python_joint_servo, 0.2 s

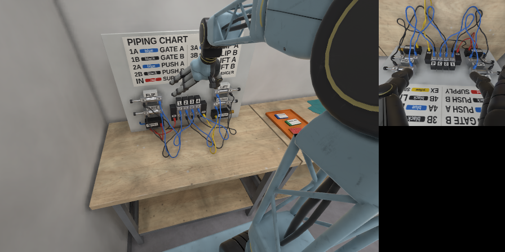R joints -6 -3 -11 108 0 46 -92, 666 -58 410, 49 -3 -87, 7 100 0, 129, tips 0 -77 176, 30 125 157, 0 75 178, -30 125 156. Torso joints 469. Base. Head -16 40. Camera 22 180 750, 74 -21 -64, -28 -96 0
arm.servo_j([-0.099, -0.052, -0.193, 1.884, 0.004, 0.800, -1.604])
arm.gripper.move(0.129)
arm.move_thumb(0.000, -0.077, 0.176)
arm.move_index(0.030, 0.125, 0.157)
arm.move_middle(0.000, 0.075, 0.178)
arm.move_ring(-0.030, 0.125, 0.156)
torso.move(0.469)
base.move(0.000, 0.000, 0.000)
head.move(-0.281, 0.698)

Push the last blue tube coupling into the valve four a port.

arm.servo_j([-0.097, -0.112, -0.185, 1.922, -0.025, 0.841, -1.580])
arm.gripper.move(0.130)
arm.move_middle(0.000, 0.076, 0.178)
